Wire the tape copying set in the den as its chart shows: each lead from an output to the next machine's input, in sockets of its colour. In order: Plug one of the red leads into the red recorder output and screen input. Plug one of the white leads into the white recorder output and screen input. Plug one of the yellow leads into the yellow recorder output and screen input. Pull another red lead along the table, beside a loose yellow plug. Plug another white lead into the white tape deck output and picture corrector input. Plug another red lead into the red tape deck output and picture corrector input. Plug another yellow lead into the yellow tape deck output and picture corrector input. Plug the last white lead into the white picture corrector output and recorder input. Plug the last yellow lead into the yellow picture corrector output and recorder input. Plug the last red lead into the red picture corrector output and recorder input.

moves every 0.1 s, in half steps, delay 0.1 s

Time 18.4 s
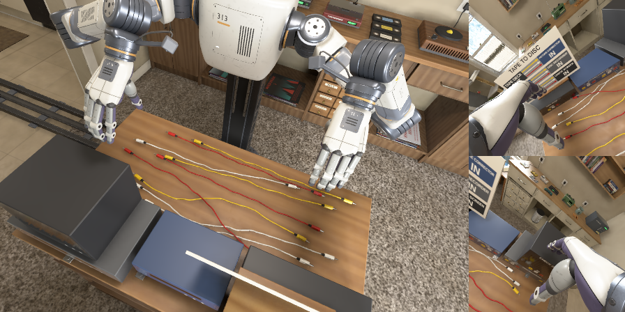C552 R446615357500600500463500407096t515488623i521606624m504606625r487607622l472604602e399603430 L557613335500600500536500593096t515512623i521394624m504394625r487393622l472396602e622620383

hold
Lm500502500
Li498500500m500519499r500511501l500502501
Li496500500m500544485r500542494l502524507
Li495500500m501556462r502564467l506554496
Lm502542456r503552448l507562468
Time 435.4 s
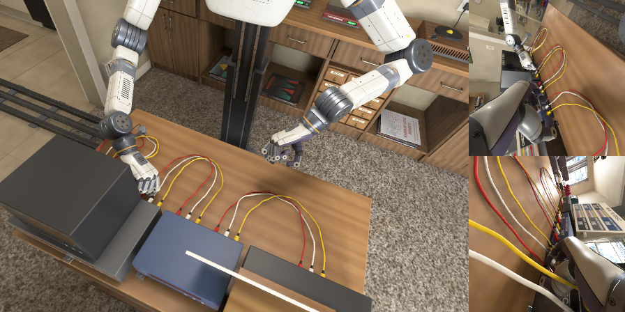C552 R446688349488584447592489462001t517534608i518556609m507545563r490543556l478542551e423624458 L547654360498584446598490481018t516476607i517430608m506456575r490460566l478461559e637600425

hold
R498500496
hold
R498500494
hold
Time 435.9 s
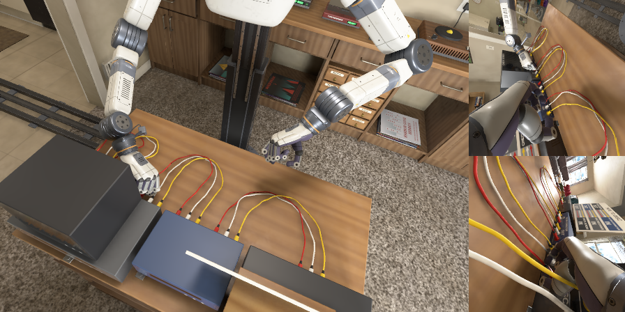C552 R447688349488584447592489462001t517534608i518556609m507545563r490543556l478542551e423624458 L547654360498584446598490481018t516476607i517430608m506456575r490460566l478461559e637600425

hold
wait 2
R496500496
R496500494
hold
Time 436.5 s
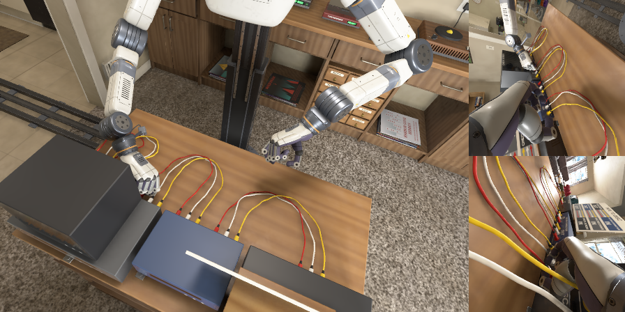C552 R447688349488584447592489462001t518534608i518556609m507545563r490543556l478542551e424624458 L547654360498584446598490481018t516476607i517430608m506456575r490460566l478461559e637600425

R496500494
hold
hold
R498500498t502517490i503486490
R498500502t501510494i502493494m500499504r499500503l501498502
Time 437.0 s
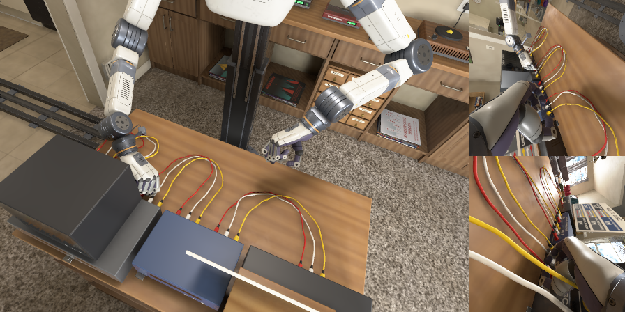C552 R447688349488584447592489462001t518534608i518556609m507545563r490543556l478542551e424624458 L547654360498584446598490481018t516476607i517430608m506456575r490460566l478461559e637600425

R500502504t500502498i500502498m500500506r500498508l501498506
Rt500498499i499505499m500498508r500499506l501498507
R504502506t500498499i499505499m499499508r500499503
R504502508i499504500m499500505r500500502l500499502
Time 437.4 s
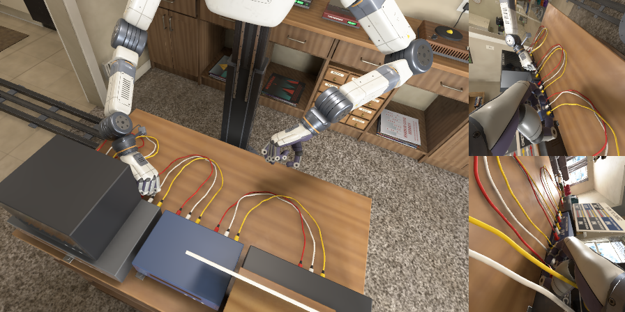C552 R447688349488584447592489462002t518534606i518559607m507543570r490541563l479539557e423624458 L547654359498584446598490481018t516476607i517430608m506456575r490460566l478461559e637600425

R502506508i500501500m500500502r500500502l500500502
R502510508m500501501r500500502
Rr500500502
R502506502r500499501
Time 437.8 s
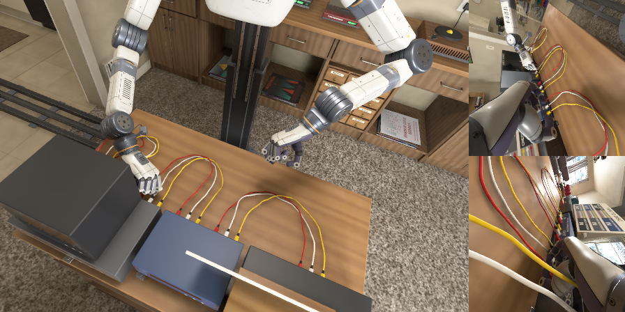C552 R447689350488584447592489462005t518533606i518562608m506544574r490541565l479539560e424624459 L547654360498584446598490481018t516476607i517430608m506456575r490460566l478461559e637600425

Rr500499501
hold
Ri500499501
Rt500504500i501495500
hold
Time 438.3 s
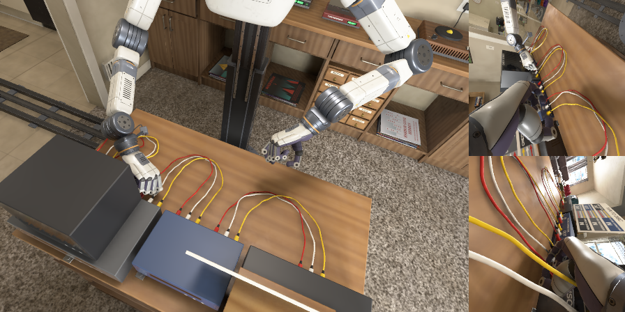C552 R447689350488584447592489462004t518533606i518561608m506544574r490540566l479539560e424624459 L547654360498584446598490481018t516476607i517430608m506456575r490460566l478461559e637600425

Ri501494500
Rt500502501i501495500
Ri501494500
Rt500497500i501494499
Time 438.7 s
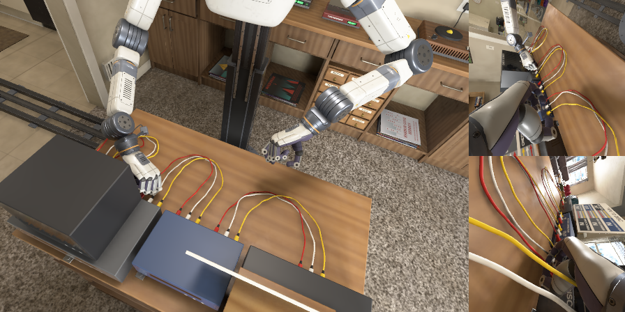C552 R447689350488584447592489462000t518537607i519556609m506544574r490540566l479539560e424624459 L547654360498584446598490481018t516476607i517430608m506456575r490460566l478461559e637600425

Ri500494499
Rt500504497i500495496m500500499r500500499l500500499
Rt501509496i501493495m500500497r500500497l500500497
Rl501500497
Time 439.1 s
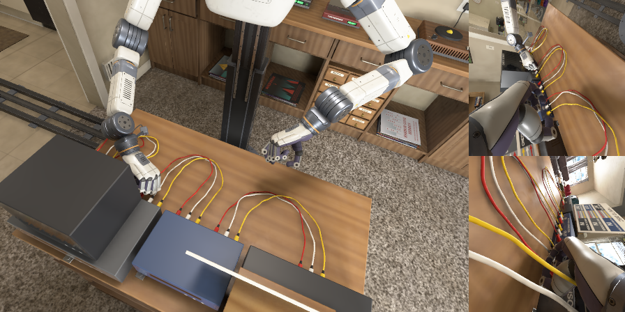C552 R447690350488584448592490462000t518536605i519552607m506544573r490540565l479539559e424624459 L547654360498584446598490481018t516476607i517430608m506456575r490460566l478461559e637600425

Rm500500497r500500497
Rt500508497m500500497r500500497l501501498
Rm500500497l500500498
Rm500500497r500500497l500500498
Rm500500497r500500497l500500498
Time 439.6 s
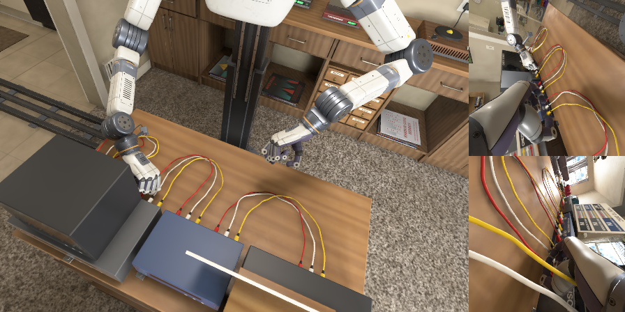C552 R447689350488584447592490462000t518537606i519552607m506544569r490540561l479540555e424624459 L547654360498584446598490481018t516476607i517430608m506456575r490460566l478461559e637600425

Rm500500497l500501498
R498500496m500500497r500501497l500501498
R496500492m500500497l500501498
R494500488m500500497l500501498
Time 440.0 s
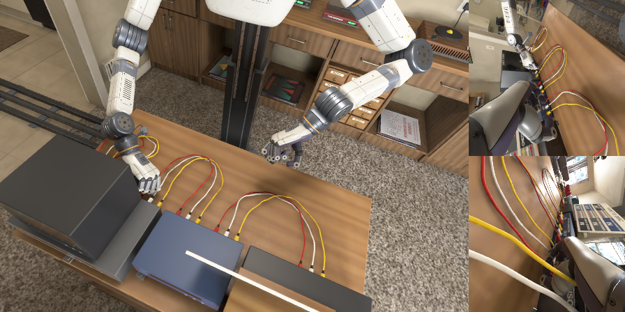C552 R447690350488584448592490462000t518537606i519552607m506544565r490541557l479541553e424624459 L547654360498584446598490481018t516476607i517430608m506456575r490460566l478461559e637600425

R494498484t501509496i502491495m500501498r499501499
R492498484t501511495i502490494
R492498482t501512494i502488493r500502499
R492498484500500500500t501514493i503487492
